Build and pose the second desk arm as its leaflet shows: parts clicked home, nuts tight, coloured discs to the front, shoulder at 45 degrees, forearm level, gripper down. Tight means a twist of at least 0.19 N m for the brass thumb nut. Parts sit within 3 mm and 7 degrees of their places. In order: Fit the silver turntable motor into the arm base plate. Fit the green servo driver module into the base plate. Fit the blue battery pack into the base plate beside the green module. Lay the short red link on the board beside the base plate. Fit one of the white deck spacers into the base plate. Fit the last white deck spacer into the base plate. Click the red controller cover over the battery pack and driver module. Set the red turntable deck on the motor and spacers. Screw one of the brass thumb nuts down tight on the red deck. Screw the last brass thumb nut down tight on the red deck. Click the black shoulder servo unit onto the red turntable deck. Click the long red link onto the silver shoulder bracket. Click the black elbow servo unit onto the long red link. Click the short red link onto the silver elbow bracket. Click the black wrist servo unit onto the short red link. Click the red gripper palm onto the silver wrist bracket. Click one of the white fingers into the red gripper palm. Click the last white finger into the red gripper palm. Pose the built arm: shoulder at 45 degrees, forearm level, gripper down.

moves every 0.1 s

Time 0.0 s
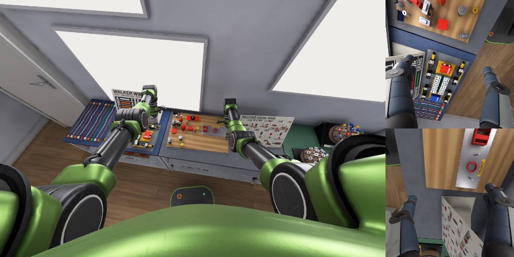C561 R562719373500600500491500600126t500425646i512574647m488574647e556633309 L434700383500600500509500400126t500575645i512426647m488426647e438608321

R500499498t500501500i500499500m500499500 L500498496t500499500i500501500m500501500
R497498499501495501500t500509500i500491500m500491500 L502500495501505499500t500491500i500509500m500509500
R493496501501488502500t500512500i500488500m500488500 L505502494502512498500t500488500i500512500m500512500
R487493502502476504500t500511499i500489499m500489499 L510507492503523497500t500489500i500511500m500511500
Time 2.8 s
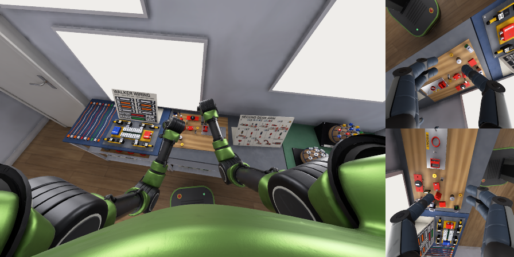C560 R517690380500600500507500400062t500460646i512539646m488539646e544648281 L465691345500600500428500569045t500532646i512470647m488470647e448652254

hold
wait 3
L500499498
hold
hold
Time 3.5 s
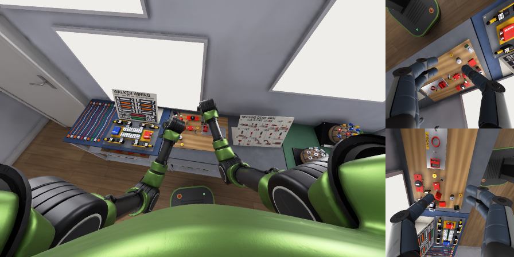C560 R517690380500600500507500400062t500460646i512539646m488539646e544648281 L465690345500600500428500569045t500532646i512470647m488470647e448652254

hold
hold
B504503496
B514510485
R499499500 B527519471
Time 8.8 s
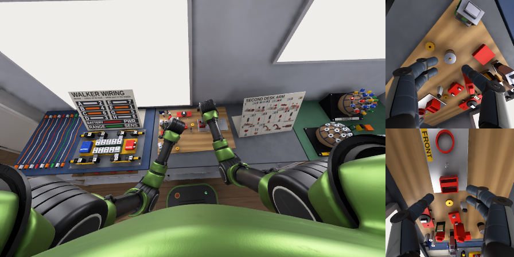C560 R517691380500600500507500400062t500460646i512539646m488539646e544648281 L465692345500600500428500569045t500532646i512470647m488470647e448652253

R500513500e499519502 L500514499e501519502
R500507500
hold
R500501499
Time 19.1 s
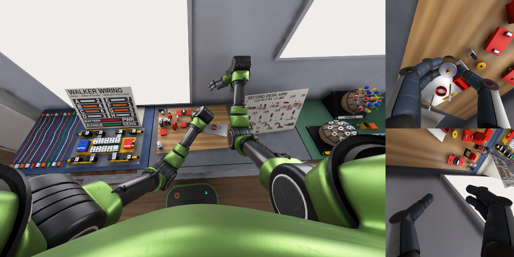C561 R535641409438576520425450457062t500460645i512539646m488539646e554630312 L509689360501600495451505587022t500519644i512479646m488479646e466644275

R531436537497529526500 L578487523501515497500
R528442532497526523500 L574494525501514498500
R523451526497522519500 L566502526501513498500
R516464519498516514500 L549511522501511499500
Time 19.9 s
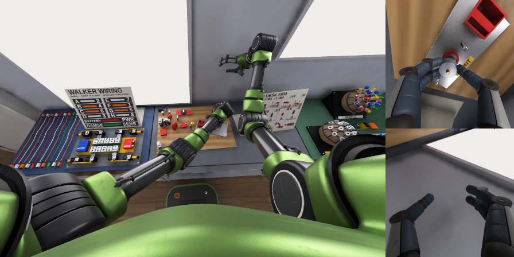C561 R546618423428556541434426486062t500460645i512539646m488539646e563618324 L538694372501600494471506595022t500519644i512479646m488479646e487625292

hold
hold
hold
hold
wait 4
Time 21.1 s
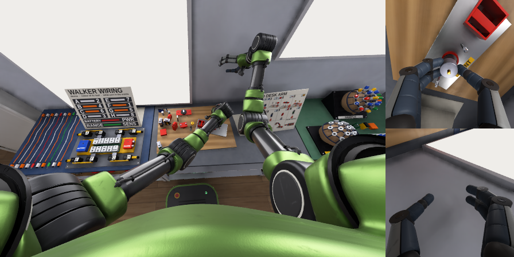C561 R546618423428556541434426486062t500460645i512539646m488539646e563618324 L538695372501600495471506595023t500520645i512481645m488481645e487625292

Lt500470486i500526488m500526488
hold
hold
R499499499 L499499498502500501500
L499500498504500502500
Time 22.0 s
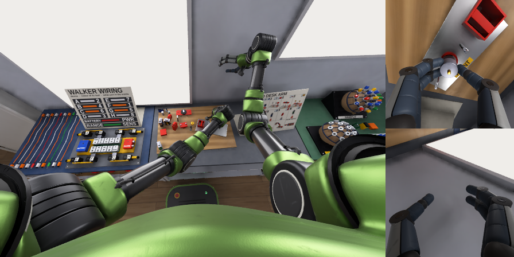C561 R546618423428556541434426486062t500460645i512539646m488539646e563618324 L538695372499600500471499596022t500520645i512481645m488481645e487627290

L499503499
L499504499
L499504499
L499503499
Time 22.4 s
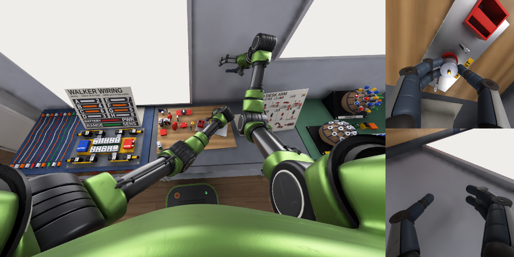C561 R546618423428556541434426486062t500460645i512539646m488539646e563618324 L538697372499600501471498596022t500520645i512481645m488481645e487626290

hold
hold
hold
L499502499
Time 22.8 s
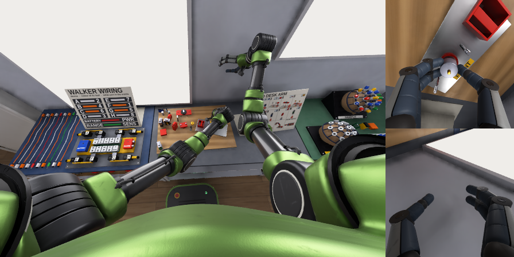C561 R546618423428556541434426486062t500460645i512539646m488539646e563618324 L538698372499600501471498596022t500520645i512481645m488481645e487626290

L499505499
L499506499
L499504499
hold
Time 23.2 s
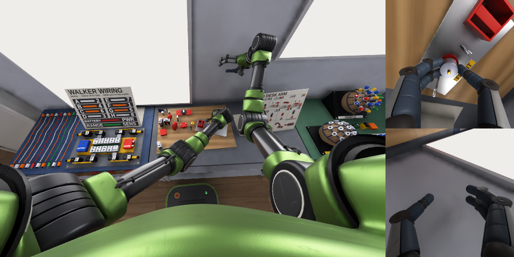C561 R546618423428556541434426486062t500460645i512539646m488539646e563618324 L538700372499600501471498596022t500520645i512481645m488481645e487626291

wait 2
Rt500508500i500492500m500492500 Lt500484494i500514495m500514495
Rt500512500i500488500m500488500 L499499499t500501500i500501500m500501500
Rt500512500i500488500m500488500 Lt500501500i500499500m500499500
Rt500512500i500488500m500488500 L499498499t500502500i500498500m500498500
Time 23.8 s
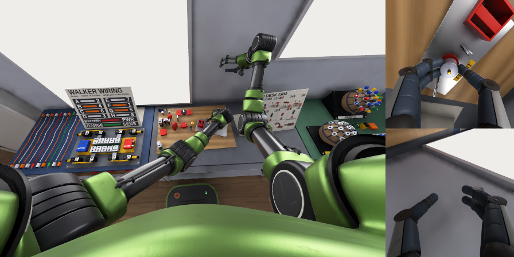C561 R546618423428556541434426486042t500470645i512529647m488529647e563618324 L538700372499600501471498596026t500523645i512479646m488479646e487626291

Rt500503500i500498500m500498500 L499493499t500503500i500497500m500497500
Rt500513496i500489497m500489497 L498486499t500508500i500492500m500492500
Rt500504500i500495500m500495500 L492476502500497500500t500510500i500489501m500489501
L483470506499494501500i500492501m500492501
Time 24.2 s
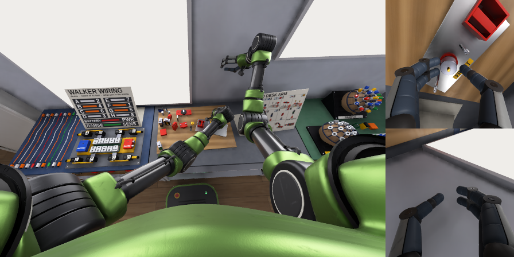C561 R546618423428556541434426486021t500482643i512520645m488519645e563618324 L537696372499600501470498595041t500530645i512472646m488472646e486627290

Rt500504499i500496499m500496499 L464468514497489501500
Rt500519492i500485495m500486495 L446471521496484502500
Rt500504499i500497499m500497499 L431475526495481503500
R498500499500501501500t500493503i500504502m500504502 L424478528496481503500
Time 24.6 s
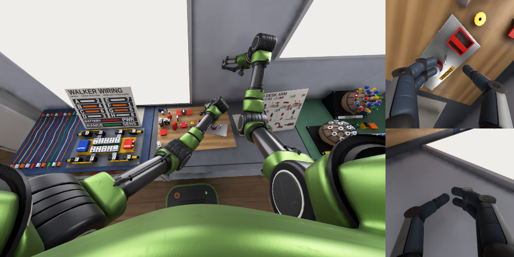C561 R546618423428556541434426486002t500492640i512511643m488511643e563618324 L523687378497600497456501590049t500534645i512468647m488468647e481628293

R493505498498505503500i500508503m500508503 L422480528497481502500
R486511498495510505500m500505502 L421482527498481502500
R475520497490517509500 L420484525498481502500
R466527497487524512500 L419484524499481501500
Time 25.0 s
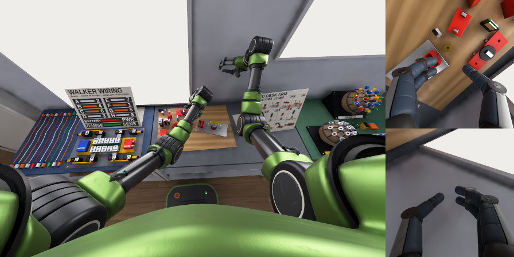C561 R542621423429554545437422496021t500480645i512518646m488519646e561620322 L498681387496600493438503578049t500534645i512468647m488468647e472628299

R458534496483530515500 L419484523500482501500
R453539494481535517500 L419484522501482501500
R451541493480537517500 L418484522502482500500
R450542491479538517500 L418484520503482500500
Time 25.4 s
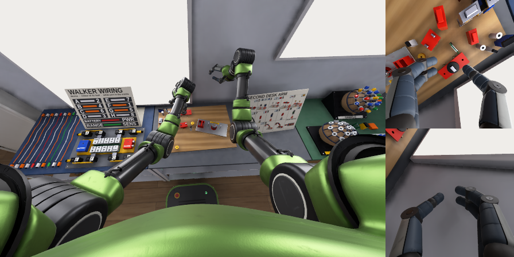C561 R528633422438553558457415531021t500480645i512518646m488519647e554626317 L472676394497600493423502564049t500534645i512468647m488468647e462627304

R450541489478539515500 L418483519504483500500
R450540487477539514500 L420483518504483500500
R451538484476540513500 L428484515504485499500
R452536481475540512500 L439486512504488499500
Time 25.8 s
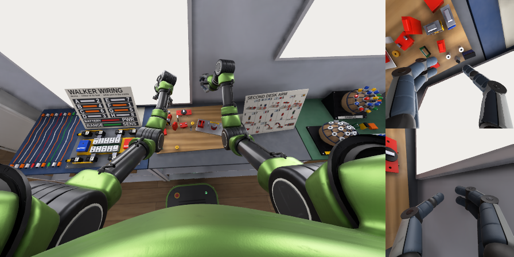C561 R513647419457560567492423564021t500480645i512518646m488519647e546630312 L447671401499600497412501548049t500534645i512468647m488468647e452624308

R453534479474540511500 L455490507503491500500
R454533477473540510500 L470492505503494500500
R455531475472540510500 L483495502
R455531473472540509500
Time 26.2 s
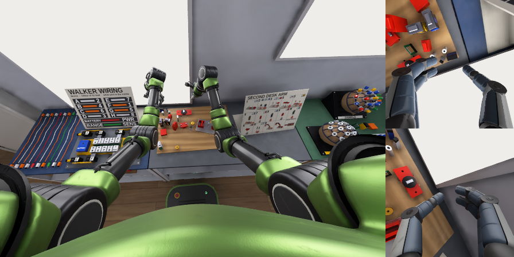C561 R498658412479576562532446578021t500480645i512519646m488519647e538630311 L435669403500600500409500541049t500534645i512468647m488468647e447623310

R455530471472541509500
R455531470472542508500
R456531470472544508500
R457531470472545508500
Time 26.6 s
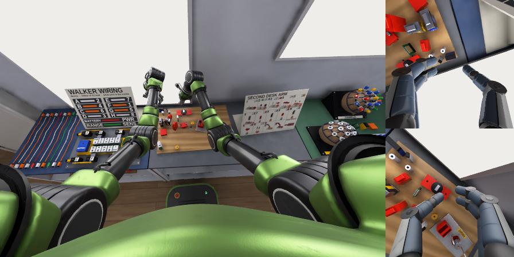C561 R484669403496591541571474566021t500480645i512519646m488519647e530627312 L434668403500600500409500541049t500534645i512468647m488468647e447623310

R458533470471546508500
R462533472472546508500
R470533477475541507500
R479531483481533505500
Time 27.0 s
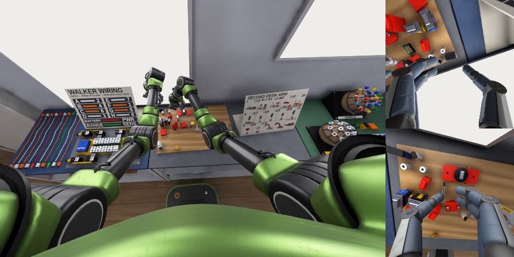C561 R472680394502599511596495527021t500480645i512519646m488519647e525623313 L434669403500600500409500541049t500534645i512468647m488468647e447623310

R489525490488521504500
R496518495494511502500
R499510498
hold
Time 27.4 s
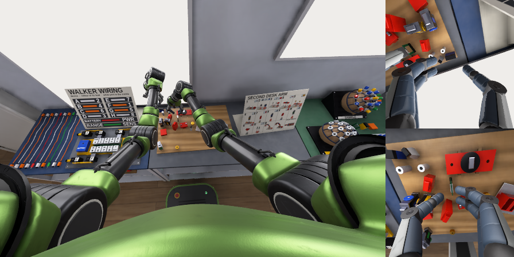C561 R469687391500600500600500509021t500480645i512519646m488519647e523621315 L434669403500600500409500541049t500534645i512468647m488468647e447623310

hold
hold
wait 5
R503499499 L502499499
hold
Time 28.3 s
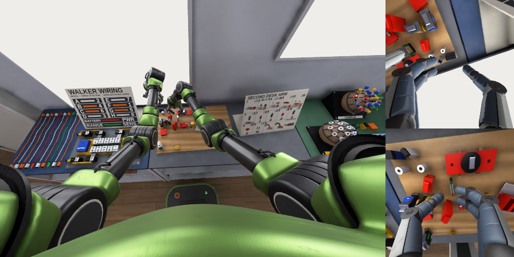C561 R469688391500600500600500509021t500480645i512519646m488519647e523621315 L434669403500600500409500541049t500534645i512468647m488468647e447623310

hold
hold
hold
R502503498500499500500
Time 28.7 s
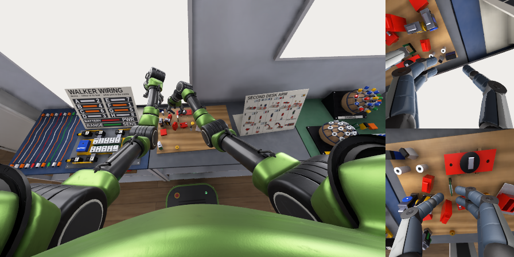C561 R469688391500600500600500509021t500480645i512519646m488519647e524621315 L434669403500600500409500541049t500534645i512468647m488468647e447623310

R503508496500498500500
R503516496
R502522497
R502522498500499500500
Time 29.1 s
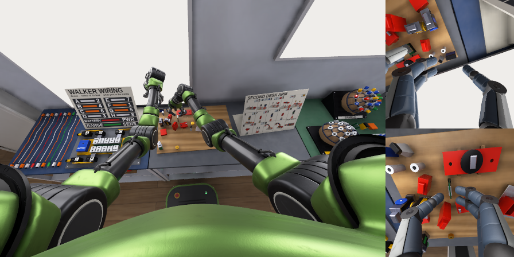C561 R470693391500600500599500511021t500480645i512519646m488519647e524621315 L434669403500600500409500541049t500534645i512468647m488468647e447623310

R501518498
R501513498
R501508498
hold
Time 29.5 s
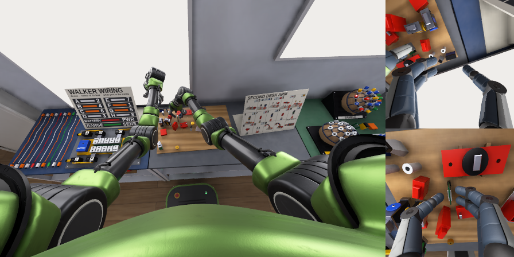C561 R470698391500600500599500512021t500480645i512519646m488519647e523619316 L434669403500600500409500541049t500534645i512468647m488468647e447623310

hold
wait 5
R500499498t500504500i500496500m500495500
R499498498
Rt500504500i500496500m500495500
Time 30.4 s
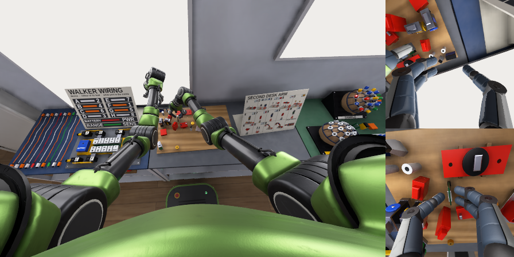C561 R470698391500600500599500512016t500483645i512516646m488516647e523619316 L434669403500600500409500541049t500534645i512468647m488468647e447623310

Rt500504500i500496500m500495500
Rt500504500i500496500m500495500
Rt500504500i500496500m500495500
Rt500504500i500496500m500495500
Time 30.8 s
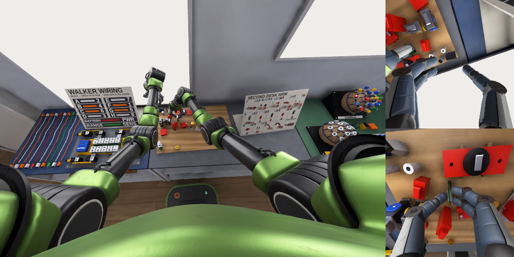C561 R470698391500600500599500512007t500487645i512512646m488510647e523619316 L434669403500600500409500541049t500534645i512468647m488468647e447623310

Rt500504500i500496500m500495500
Rt500501500i500499500m500499500
Rt500512494i500491496m500490495
Rt500524486i500482491m500481490
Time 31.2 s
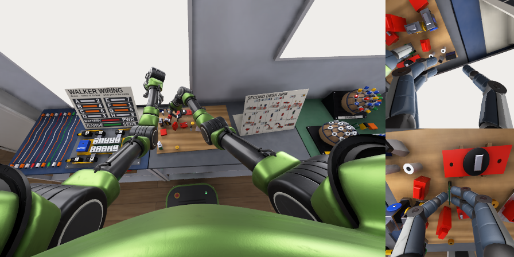C561 R470698391500600500599500512003t500489645i512510647m488508647e523619316 L434669403500600500409500541049t500534645i512468647m488468647e447623310

Rt500531479i500475486m500474485
Rt500529481
Ri500475486m500474485
hold
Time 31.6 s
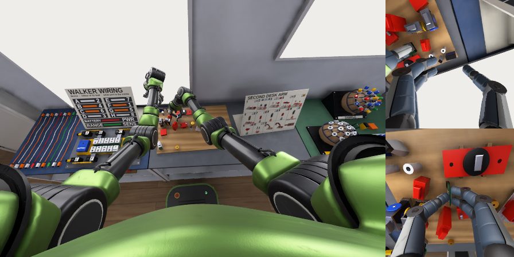C561 R470698391500600500599500512000t500491643i512510646m488508647e523619316 L434669403500600500409500541049t500534645i512468647m488468647e447623310

Rt500527483
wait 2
R501494498 L501493502500495500500
R502487498 L501486506500489500500
R508477497500502500500 L502475511500480500500
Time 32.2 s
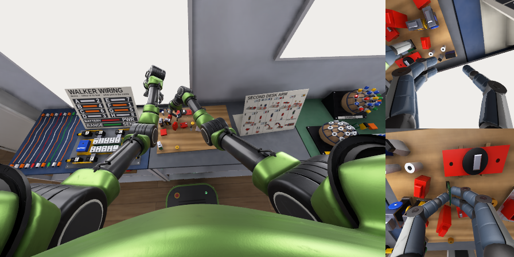C561 R470696390500600500599500512000t500491643i512510646m488508647e523620316 L435666405500600500406500534049t500534645i512468647m488468647e447622311

R517467495499504499500 L502468515500475500500
R533461491497506499500 L502468514500475500500
R547457488496508498500 L502474511500478500500
R557456484496510498500 L501486505
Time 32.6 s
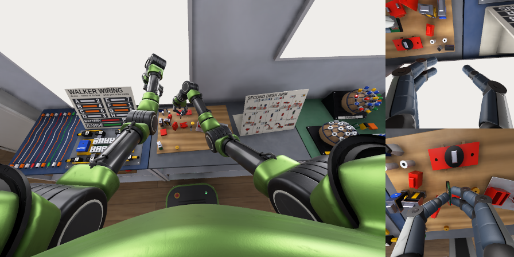C561 R480683388501600498600499505000t500491643i512510646m488508647e529627310 L435658409500600500400500508049t500534645i512468647m488468647e448610320

R562455481497511497500 L501497502500492501500
R565455479498512497500
R566455478499513496500
R565453477500513496500 L500500499500500500500
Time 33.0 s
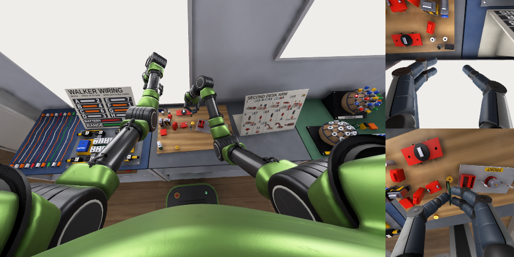C561 R501669382503600496600497491000t500491643i512510646m488508647e538636303 L435658410500600500400500504049t500534645i512468647m488468647e448607322

R562453477501513497500
R550457479502512498500
R537465484503510498500
R521481490
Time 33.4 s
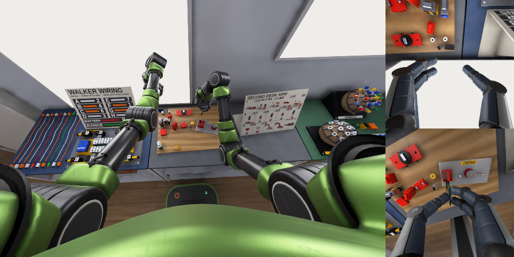C561 R516656376505600499598495479000t500491643i512510646m488508647e544640298 L435658410500600500400500504049t500534645i512468647m488468647e448606323

R510496495501503499500
Rt500526484i500474485m500473484
R501502499
hold
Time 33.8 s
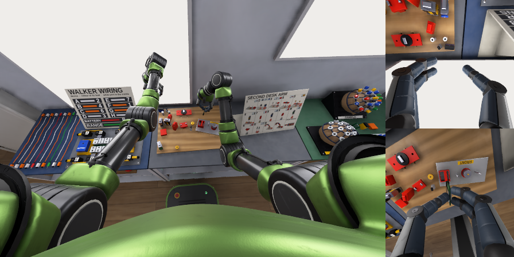C561 R518656376505600499597495477000t500491643i512510646m488508647e545641297 L435658410500600500400500504049t500534645i512468647m488468647e448606323

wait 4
R499500499 L500499498
hold
hold
hold
L500500498
R500503499e500503501 L500503498e500501501
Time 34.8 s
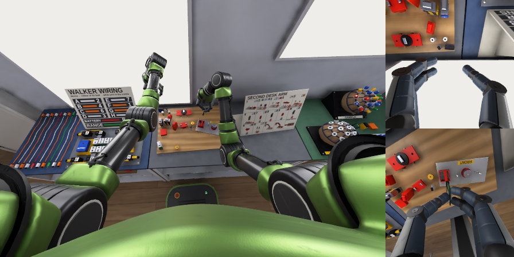C561 R518656376505600499597495477000t500491643i512510646m488508647e545641297 L435658410500600500400500504049t500534645i512468647m488468647e448607322

R500510499e500510501 L499510498e500508502
R500519499e500518501 L499518498e500516502
R500527499e500524500 L500526499e500521502
R500532499e500527499 L500532499e500524502
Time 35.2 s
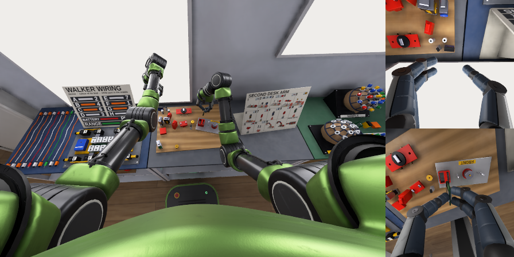C561 R518657376505600499597495477000t500491643i512510646m488508647e545640297 L435659410500600500400500504049t500534645i512468647m488468647e448606322

R500531499e500528500 L500531499e500525502
R500530499e500528500 L500530499e500526502
R500528499e500528501 L500527498e500526502
R500528499t500526485m500472483e500528501 L500527498e500526502
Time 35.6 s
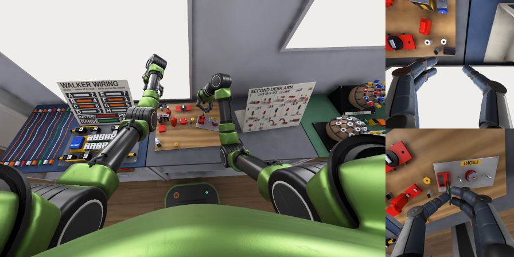C561 R518658376505600499597495477000t500491643i512510646m488508646e545640296 L435660410500600500400500504049t500534645i512468647m488468647e448606322

R500527499e500528501 L500527498e500526502
R500527499e500528501 L500528499e500525502
R500527499e500528502 L500527499e500525502
R500525499e500527503 L500524499e500525502
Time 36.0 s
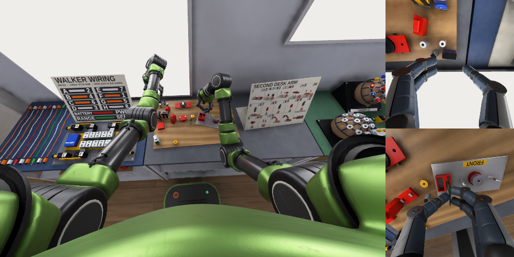C561 R518658376505600499597495477000t500491644i512510646m488508646e545640297 L435660410500600500400500504049t500534645i512468647m488468647e448606322

R500520499e499525504 L500519499e500524502
L500511499
hold
hold
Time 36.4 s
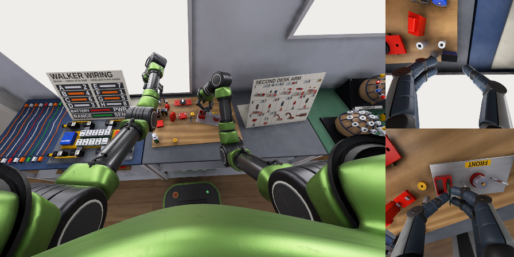C561 R518656376505600499597495477000t500491644i512510646m488508646e545640297 L435658410500600500400500504049t500534645i512468647m488468647e448606323

hold
R500501499500499498500 L500504498500498500500t500497500i500502500m500502500
R500502500499498497500 L499509498500496500500t500494499i500504499m500504499
R500503501499496496500 L499516498500495500500t500498500i500502500m500502500
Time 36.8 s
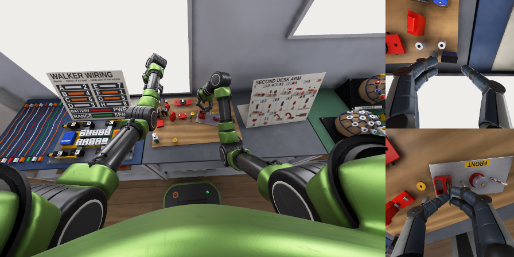C561 R518657376507600498597493478000t500491644i512510646m488508646e545640298 L435659410500600500400500502043t500530645i512470646m488470646e448606323

R500503501499496495500 L499521498500496500500t500493499i500506499m500506499
R500503500499496495500 L499521499t500501501i500499501m500499501
R501503500498496495500 L500518499
R501504500t500525486i500473484 L500513499501499500500
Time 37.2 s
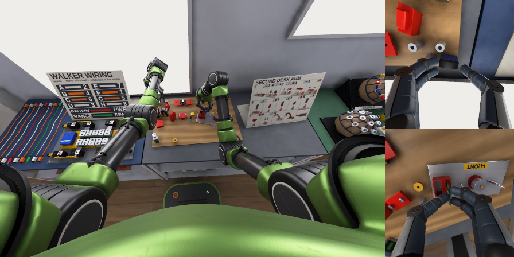C561 R518658376513599497598487483000t500491644i512510646m488508646e544639299 L435666410500600500400500499042t500530646i512471647m488471647e448605324

R500504499 L500510498i500499500m500499500
R500504499 L500507498
R500504499
R500504499 L500502498
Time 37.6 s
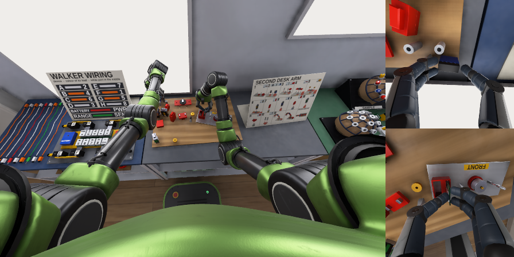C561 R518659376514599497598486484000t500491644i512509646m488508646e544639299 L435669410500600500400500498043t500531646i512470647m488470647e448605324

R500504499
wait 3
R500500499
hold
hold
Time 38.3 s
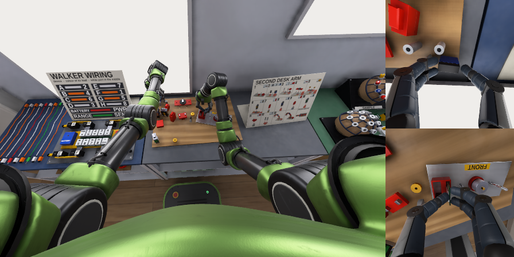C561 R518660376514599497598486484000t500491644i512509646m488508646e544640299 L435669410500600500400500498043t500531646i512470647m488470647e448605324

R500506499 L500498498500504500500t500494500i500505500m500505500
R500513499 L500497498500506500500
R500516499 L500497498500506500500t500494500i500505500m500505500
R500515499 Lt500499500i500501500m500505500
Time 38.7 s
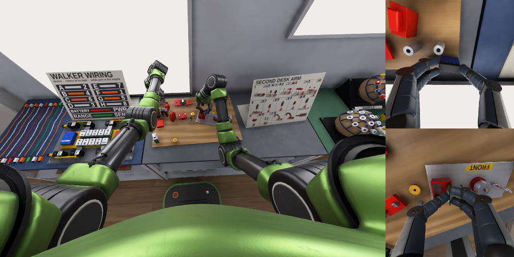C561 R518664376514599497598486484000t500491644i512509646m488508646e544640298 L435668410500600500400500503035t500526646i512473647m488475647e448607323

R500511499 L500498498m500505500
R500508499 Lm500505500
Lm500506499
Lm500506499
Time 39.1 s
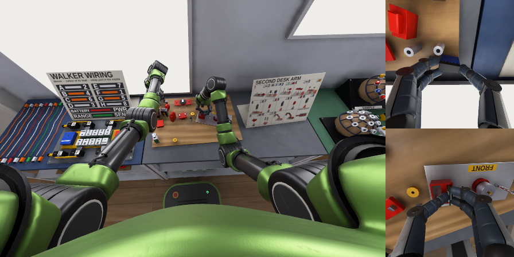C561 R518666377514599497598486484000t500491644i512509646m488508646e544641297 L435668410500600500400500505033t500526646i512473647m488480647e448607322

Lm500505500
Lm500504500
Lm500504500
Lm500505500
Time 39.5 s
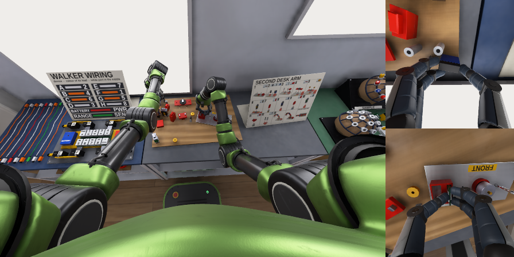C561 R518666377514599497598486484000t500491644i512509646m488508646e544641297 L435668410500600500400500504030t500526646i512473647m488485646e448607323

hold
Lm500505500
Lm500505500
Rt500525487m500472482 Lm500505500
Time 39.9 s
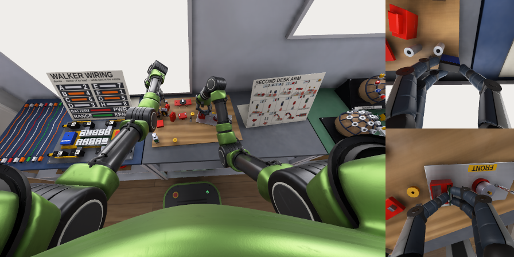C561 R518666377514599497598486484000t500491644i512509646m488508646e544641297 L435668410500600500400500504028t500526646i512473647m488490647e448607323

Lm500505500
Lt500492497i500506498m500503498
Rt500513494i500486493m500485492 L500496499t500483494i500513496m500508495
R500501499t500500499i500499500m500500501 L500490499t500475490i500520493m500514492
